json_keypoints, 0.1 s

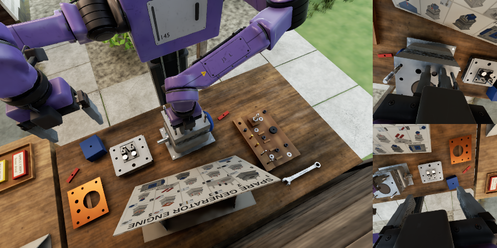R 390 -380 1177, 0 0 -100, 0 -100 0, 94. L 414 -122 978, 0 0 -100, -1 -100 0, 20. Base. Camera 673 -217 1539, -43 16 -89, 43 90 -4
{"right": {"points": [390.2, -380.4, 1296.7, 390.2, -323.4, 1176.7, 389.8, -437.4, 1176.7]}, "left": {"points": [413.5, -122.5, 1097.7, 413.4, -142.5, 977.6, 413.8, -102.1, 977.7]}, "base": [0.0, 0.0, 0.000]}

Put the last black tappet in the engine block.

{"right": {"points": [390.2, -380.3, 1296.7, 390.2, -323.3, 1176.7, 389.9, -437.3, 1176.7]}, "left": {"points": [412.9, -122.5, 1098.5, 413.0, -142.5, 978.5, 413.3, -102.2, 978.6]}}
